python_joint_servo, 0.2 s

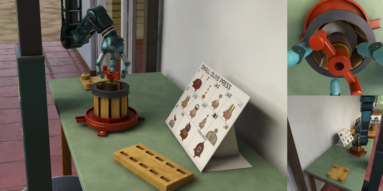R joints 73 -10 139 17 -91 158, 190 -247 220, 0 -2 -100, -72 70 -1, 77, tips 0 -48 153, 41 23 153, -40 23 153. Torso joints 800. Base. Camera -221 -1804 723, 31 88 -35, 95 -32 3
arm.servo_j([1.268, -0.171, 2.421, 0.303, -1.596, 2.751])
arm.gripper.move(0.077)
arm.move_thumb(0.000, -0.048, 0.153)
arm.move_index(0.041, 0.023, 0.153)
arm.move_middle(-0.040, 0.023, 0.153)
torso.move(0.800)
base.move(0.000, 0.000, 0.000)

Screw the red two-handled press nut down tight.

arm.servo_j([1.198, -0.047, 2.317, 0.260, -1.602, 2.810])
arm.gripper.move(0.109)
arm.move_thumb(0.000, -0.065, 0.153)
arm.move_index(0.057, 0.032, 0.153)
arm.move_middle(-0.057, 0.033, 0.153)
